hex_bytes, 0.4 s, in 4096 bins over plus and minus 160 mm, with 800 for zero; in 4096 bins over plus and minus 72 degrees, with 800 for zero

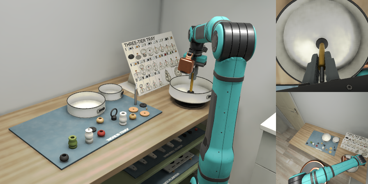R 308 609 1465, 0 100 0, 87 0 -48, 13. Camera 1497, 2 43 90, 100 -4 0

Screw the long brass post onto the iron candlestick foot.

7FB7FD8048027FED43FFF
